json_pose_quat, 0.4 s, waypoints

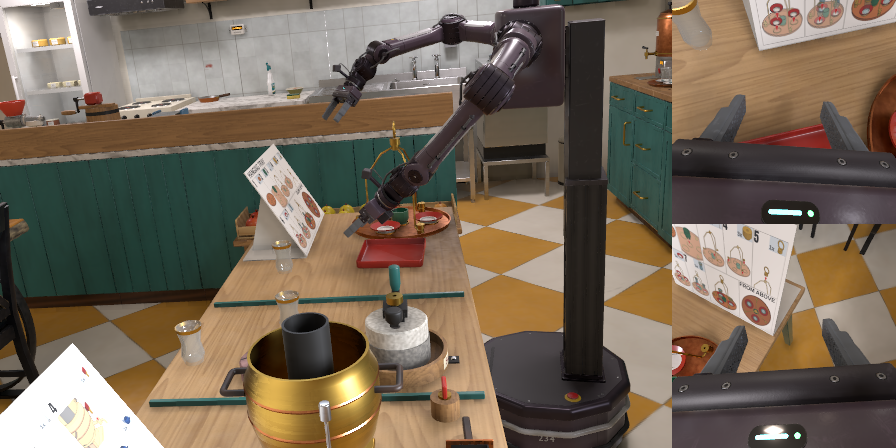R 709 -141 326, 51 49 -71, 69 -73 0, 80. L 515 350 88, 74 -15 -66, -19 -98 0, 80. Base. Camera 33 2013 651, 29 -91 -30, -96 -28 -10
{"right": {"position": [0.709, -0.141, 0.326], "rotation": [0.141, -0.858, -0.343, -0.356], "gripper": 0.080}, "left": {"position": [0.515, 0.350, 0.088], "rotation": [0.042, 0.906, -0.087, 0.412], "gripper": 0.080}, "base": [0.000, 0.000, 0.000]}

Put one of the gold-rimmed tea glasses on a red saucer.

{"left": {"position": [0.635, 0.463, 0.087], "rotation": [-0.037, 0.896, 0.080, 0.435]}}
